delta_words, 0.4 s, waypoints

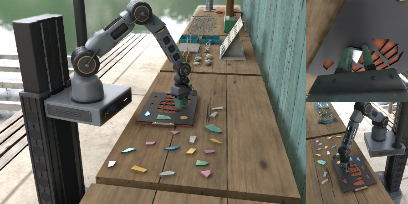R 130 653 1550, 0 100 0, -76 0 -65, 27. Base. Camera 1506, -1 38 92, 100 2 0

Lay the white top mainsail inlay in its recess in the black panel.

R down 4 close 6 B500500500
